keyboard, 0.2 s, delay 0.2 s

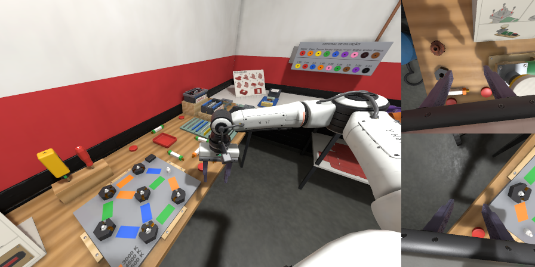R 60 451 340, 0 100 0, -100 0 6, 68. L -673 393 -275, 1 100 1, 49 -1 87, 74. Base. Head -26 34. Camera 546, 0 56 83, 100 0 0

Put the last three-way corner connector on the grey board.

L> a7 f17 s40
